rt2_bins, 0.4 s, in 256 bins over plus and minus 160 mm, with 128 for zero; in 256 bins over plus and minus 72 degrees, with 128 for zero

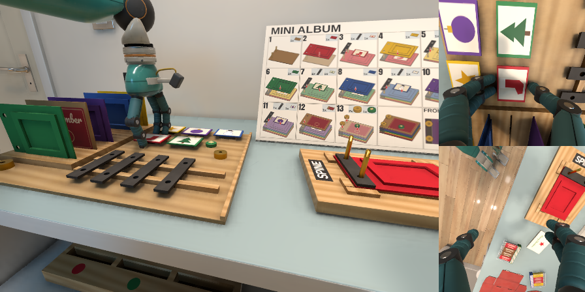R 422 -194 1030, 0 0 -100, 75 66 0, 114, tips 0 -66 145, 12 65 147, -12 65 147. L 480 391 883, 2 -1 -100, -96 -28 -1, 55, tips 0 36 146, 12 -35 147, -12 -35 147. Base. Head 30 21. Camera 185 46 1020, 81 47 -36, 50 -87 0

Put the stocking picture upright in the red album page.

0 128 128 128 128 128 128 24 128 128 128 128 128 128 128 128 128 128 128 128 128 128 128 191 128 122 126 128 132 127 128 132 127 128 128 128 128 128
